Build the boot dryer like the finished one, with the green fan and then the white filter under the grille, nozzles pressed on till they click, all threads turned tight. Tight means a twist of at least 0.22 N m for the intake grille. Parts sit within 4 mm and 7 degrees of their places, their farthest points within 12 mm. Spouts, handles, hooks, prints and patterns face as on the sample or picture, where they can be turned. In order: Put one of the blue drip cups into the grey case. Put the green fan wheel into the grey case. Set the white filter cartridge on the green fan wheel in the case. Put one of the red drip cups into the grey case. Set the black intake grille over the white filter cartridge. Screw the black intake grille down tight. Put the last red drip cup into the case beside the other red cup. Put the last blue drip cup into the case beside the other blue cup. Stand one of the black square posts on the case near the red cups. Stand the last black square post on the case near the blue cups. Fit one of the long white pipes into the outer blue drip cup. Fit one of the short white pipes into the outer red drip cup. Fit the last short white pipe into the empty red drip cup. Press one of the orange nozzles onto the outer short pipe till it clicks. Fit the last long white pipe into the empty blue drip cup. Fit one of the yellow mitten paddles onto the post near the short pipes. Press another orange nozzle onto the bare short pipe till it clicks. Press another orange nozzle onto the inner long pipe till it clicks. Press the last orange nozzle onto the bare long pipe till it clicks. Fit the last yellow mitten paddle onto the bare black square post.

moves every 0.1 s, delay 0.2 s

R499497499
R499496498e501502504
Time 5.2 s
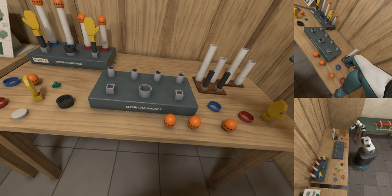C542 R585522297500600500468500595096t515488623i521606624m504606625r487607622l472604602e625530227 E481526

R499492498e502499504
R499487497501500500500e503495504
R499482497e504489504
R499478497e505485504
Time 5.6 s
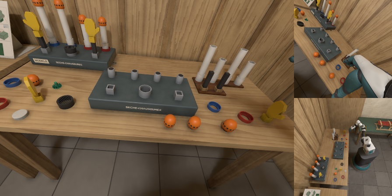C542 R584523298500600500468500595096t515488623i521606624m504606625r487607622l472604602e625530227 E481526

R499474498e504478502
R499470498e502469495
R498467499e499459486
R498467499e499461488
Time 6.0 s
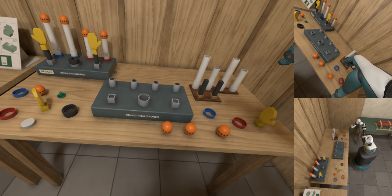C539 R582525303500600501468499595096t515488623i521606624m504606625r487607622l472604602e624531231 E481526

R498470499e502468495
R499472500e505475501
R499474500e505478502
R498474500e504476500
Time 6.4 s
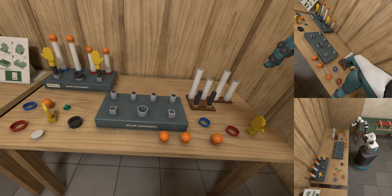C536 R580526310500600501467499594096t515488623i521606624m504606625r487607622l472604602e621528233 E481526

R497473500e503474498
R498472500e502471497
R498471500e502471497
R498472500e502471497
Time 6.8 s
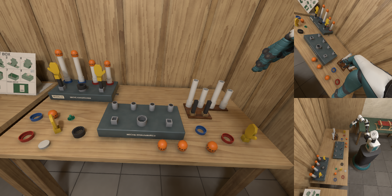C534 R578529316500600501467499594096t515488623i521606624m504606625r487607622l472604602e619528237 E481526

R498473501e503475500
R498474501e503475500
R498473501e501473498
R498474501e502474499
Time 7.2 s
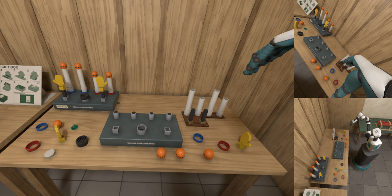C531 R576530321500600501467499594096t515488623i521606624m504606625r487607622l472604602e618527241 E481526

R497474501e502474499
R498474501e502474499
R498475501e502476500
R498475501e502478501
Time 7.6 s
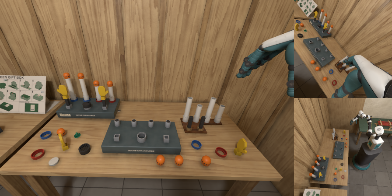C530 R574532325500600501467499594096t515488623i521606624m504606625r487607622l472604602e616525242 E481526

R497475501e501475500
R498474501e501474499
R497476501e502478501
R498477501e503479502
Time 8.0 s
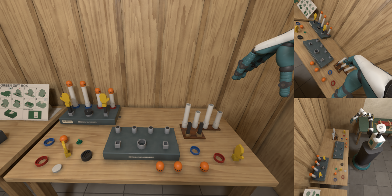C528 R573532328500600501467499594096t515488623i521606624m504606625r487607622l472604602e614524244 E481526

R498477501e502479502
R498477501e503481503
R498477501e503480503
R497477502e503480503
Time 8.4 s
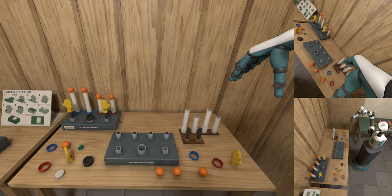C527 R572533330500600501467499594096t515488623i521606624m504606625r487607622l472604602e613523245 E481526

R498480502e505486507
R497484501e510495512
R498490501499500500500e509501512
Re505502508
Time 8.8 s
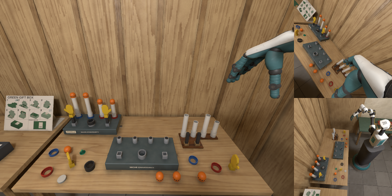C527 R572535332500600501467499594096t515488623i521606624m504606625r487607622l472604602e614525248 E481526

hold
hold
hold
hold
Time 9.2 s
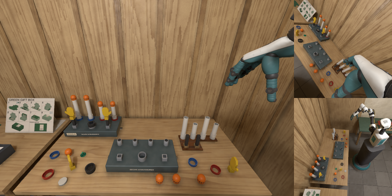C527 R571536333500600500467500594096t515488623i521606624m504606625r487607622l472604602e615527249 E481526

hold
R498497501 E498507
E493528
E485557
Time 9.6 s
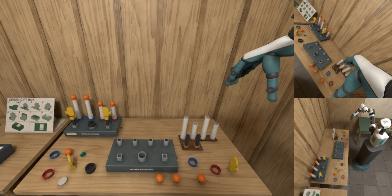C527 R571536333500600500467500594096t515488623i521606624m504606625r487607622l472604602e615527249 E481526

E480578
E479581
E485560
hold
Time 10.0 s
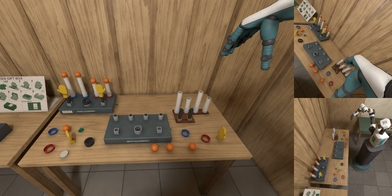C542 R564530338500600500460500592096t515488623i521606624m504606625r487607622l472604602e613520258 E477541

hold
hold
hold
hold
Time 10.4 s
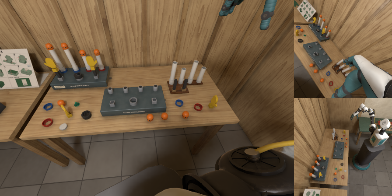C549 R561527341500600500458500591096t515488623i521606624m504606625r487607622l472604602e612518262 E475548

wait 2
R498498502
R498500506
R497504513501499500500
R497509521501498500500
R497514529502498500500
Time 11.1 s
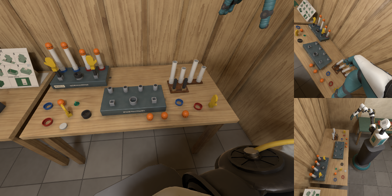C548 R561528343500600500458500591096t515488623i521606624m504606625r487607622l472604602e612518264 E475548

R497519536502498501500
R497525541502498501500
R497532545502498501500
R497540547502498501500
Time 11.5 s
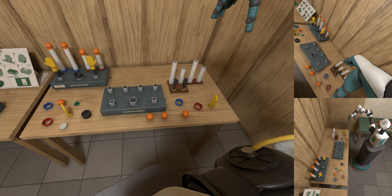C549 R560535355498600502455497589096t515488623i521606624m504606625r487607622l472604602e613525274 E475548

R496547548
R496554547501499501500e494550536
R497560544e492554532
R496565540e490562529
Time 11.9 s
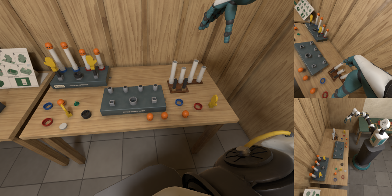C549 R560553373497600504453495588096t515488623i521606624m504606625r487607622l472604602e612540288 E475548

R498570535500501500500e489558522
R498572528500502499500e488556515
R499572521500503499500e487552509
R499569515499502498500e488550504
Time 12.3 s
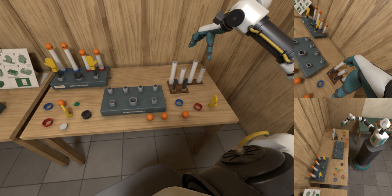C549 R560580386496600503454495589096t515488623i521606624m504606625r487607622l472604602e607562297 E475548

R499563509499502498500
R499556504499502498500
R499549501499502498500
R499539499499501498500
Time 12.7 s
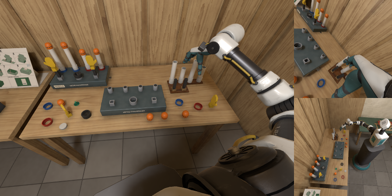C549 R560605391498600502456498590096t515488623i521606624m504606625r487607622l472604602e603579297 E475548

R499526498499501499500
R500515498
hold
hold
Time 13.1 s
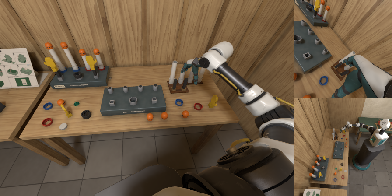C549 R560617390500600500458500591096t515488623i521606624m504606625r487607622l472604602e601587296 E475548

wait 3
R498497499
R498496499
hold
hold
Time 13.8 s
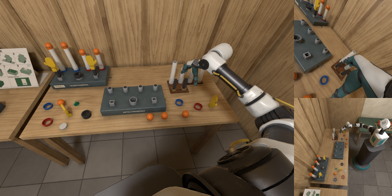C549 R560617390500600500458500591096t515488623i521606624m504606625r487607622l472604602e601587296 E475548

hold
R499498499
Ri501500500r500495501
Rm501500500r500472499l501485506
Ri502500500m502500500r501440477l505454502
Rr502442452l507437477
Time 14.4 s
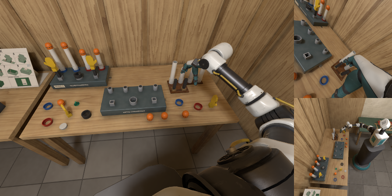C549 R560617390500600500458500591096t515488623i522605624m504606625r487603622l472604602e601586296 E475548

Rr505467448l506453454
Rr503492468l504482458
Rr500499492l500499479
Rr500500498l501500496
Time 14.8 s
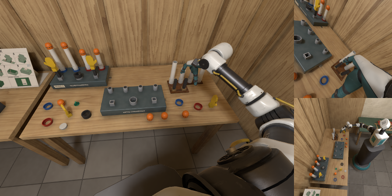C549 R560617390500600500458500591096t515488623i523606624m506606625r490540573l478537573e601586296 E475548

Rr499500498l501500497 B500501500
B503505501
Rl500501498 B506512503
B510520504
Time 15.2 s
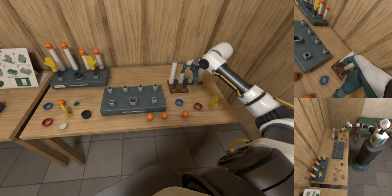C549 R560617390500600500458500591096t515488623i523606624m506606625r490540567l479538561e600586296 E475548

B513528506
B517535507
B520541509
B522546510
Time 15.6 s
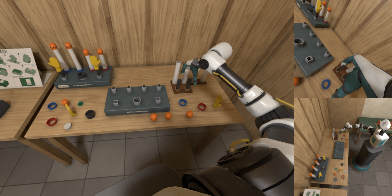C549 R559617390499600500458499591096t515488623i523606624m506606625r490540567l479539560e597586296 E475548

B524551511
B527556512
B529561513
B531564513
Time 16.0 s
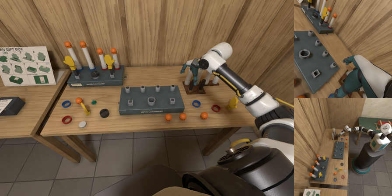C549 R559617390499600500458500591096t515488623i523606624m506606625r490540567l479539560e597586297 E475548

B531566514
B532568514
B532568515
B532567514
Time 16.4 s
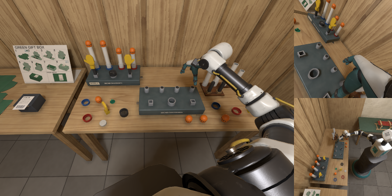C549 R559617390500600500458500591096t515488623i523606624m506606625r490540567l479539560e597586296 E475548

B532566514
R500499499 B531565514
B530562513
B528559512
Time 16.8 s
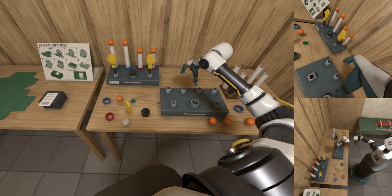C549 R560617390500600500458500591096t515488623i523606624m506606625r490540567l479539560e597586297 E475548

B525553511
B523549511
B520543509
B518537508
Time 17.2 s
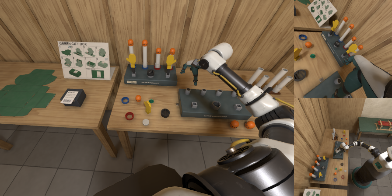C549 R560617390500600500458500591096t515488623i523606624m506606625r490540567l479539560e599586296 E475548

B515530507
B511523505
B507516503
B504508501
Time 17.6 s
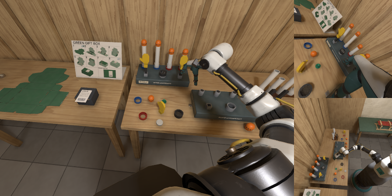C549 R561617391500600500458500591096t515488623i523606624m506606625r490540567l479539560e601586296 E475548

hold
hold
hold
hold
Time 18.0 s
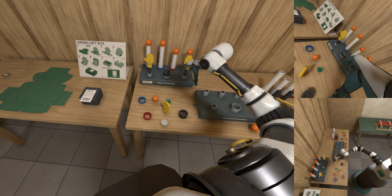C549 R561617391500600500458500591096t515488623i523606624m506606625r490540567l479539560e602586296 E475548

hold
hold
hold
hold
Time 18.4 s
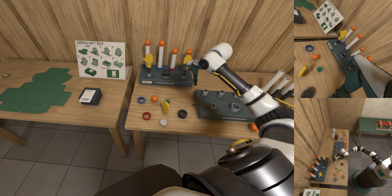C549 R559617390500600500458500591096t515488623i523606624m506606625r490540567l479539560e601587296 E475548

R498500500t500501500i501499500m500499500
R489507501t500512501i501485501m500488500
R476516503i500485501
R462526505t500514501i500488500m500488500
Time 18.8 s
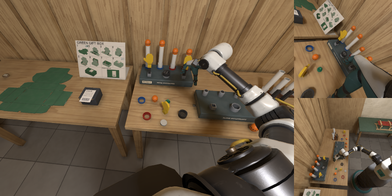C549 R559617390500600500458500591096t515488623i524604625m506606625r490540567l479539560e599589297 E475548

R454531507t500504500m500495500
R449534508t500504500i500499500m500495500
R448535507t500509500i500495500m500495499r500501499l500500499
R448535507t500502500i500500501m500498500l501500500
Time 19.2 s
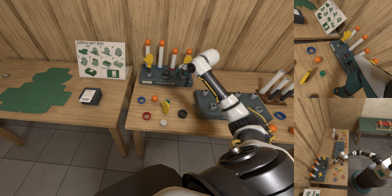C549 R546628393499600500458500591073t515502624i524589625m506592625r490540567l479539560e577610300 E475548

R449535507i500501500
R449535507
R450535507
R450536507500501500500
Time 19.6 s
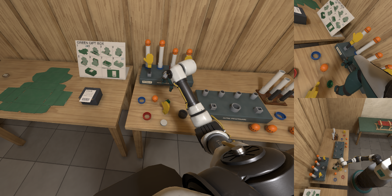C549 R527641396499600500458500591068t515506624i524589626m506589625r490540566l479539560e552620301 E475548

R450536507
R451536507
R453535506
R458533505
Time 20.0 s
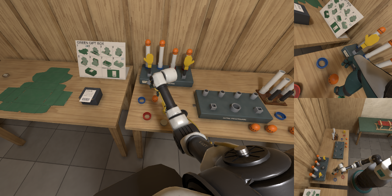C549 R508656399499600499458501591069t515505624i524589625m506590625r490540566l479539560e533621301 E475548

R465529504
R475522503
R484515502
R492508500
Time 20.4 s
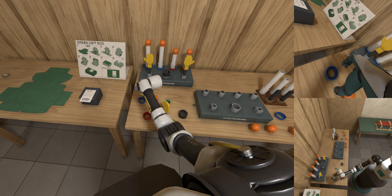C549 R493668401500600499458501591069t515505624i524589625m506590625r490540566l479539560e522618303 E475548

R496503500
R498500499
hold
hold
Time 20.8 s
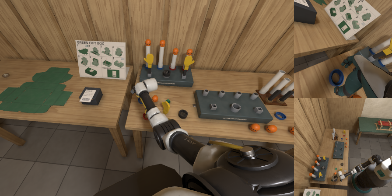C549 R490672402499600499459500591069t515505624i524589625m506590625r490540566l479539560e520617303 E475548

hold
R500498498
hold
R500503497
R500510496501500499500
R500516496
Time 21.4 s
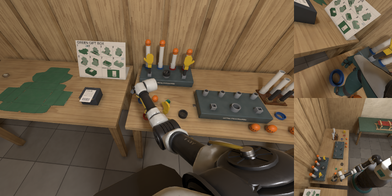C549 R490672402499600500459500591069t515505624i524589625m506590625r490540566l479539560e520617303 E475548

R500515497
R500509499
R500503499
hold
